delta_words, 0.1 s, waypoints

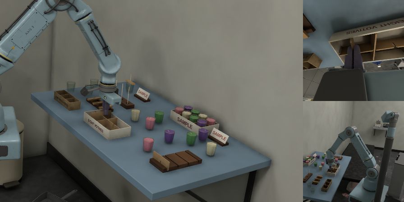R -100 755 1848, 0 100 1, 57 1 -82, 2. Base. Camera 806, 4 35 94, 99 -11 0

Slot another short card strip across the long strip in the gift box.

R left 1 down 10 near 1 tipnear 1 ccw 1 close 2 B500500500
